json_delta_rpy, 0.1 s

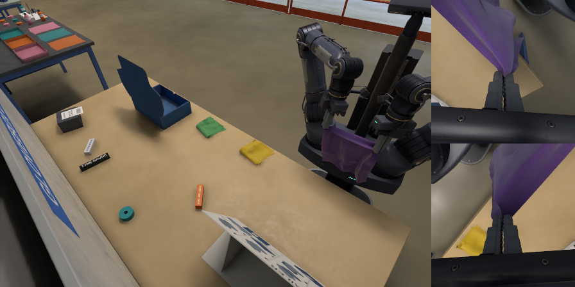R 275 -105 1044, 14 -2 -99, 77 63 10, 2. L 294 86 1044, 15 -1 -99, -63 77 -10, 2. Base. Camera 1071 62 1675, -52 -49 -70, -64 76 -6

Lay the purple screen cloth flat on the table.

{"right": {"position": {"x": -2.3, "y": 0.0, "z": -10.1}, "rotation": {"roll": 0.1, "pitch": 0.9, "yaw": 0.2}, "grip": 0.00}, "left": {"position": {"x": -2.8, "y": 0.4, "z": -10.1}, "rotation": {"roll": 0.1, "pitch": 0.9, "yaw": 0.0}, "grip": 0.00}}
